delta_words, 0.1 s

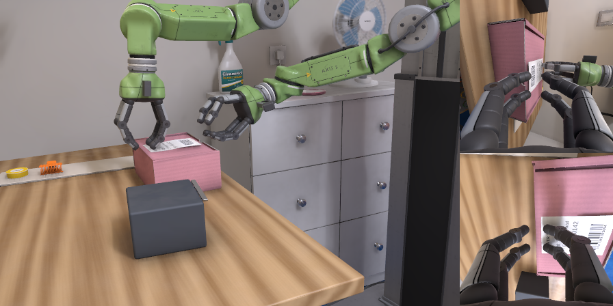R -202 209 887, -10 99 -4, 91 11 40, 22, tips 18 -19 147, 18 19 147, -18 19 147, -18 -19 146. L -58 196 950, -81 33 -49, -30 -94 -13, 17, tips 18 16 146, 18 -16 147, -18 -17 147, -18 17 146. Base. Camera 310, -1 27 96, 100 5 0

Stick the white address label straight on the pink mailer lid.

R right 3 down 2 away 1 tipaway 0 open 6i500506502m500504502r500500500 L right 9 down 28 away 2 tipaway 1 cw 3 open 1t500500500i500500500m500500500r500499500 B500500500
